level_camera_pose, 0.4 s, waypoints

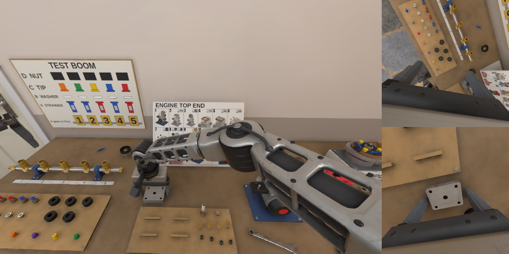R -139 517 326, 0 100 0, -100 0 0, 92. L -415 227 221, -15 96 25, 63 -10 77, 110. Base. Camera 538, 0 55 83, 100 0 0
R465629331500600500400500500092 L396557305485596525563490577110 B500500500

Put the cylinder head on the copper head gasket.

R465629331500600500400500501064 B499500500
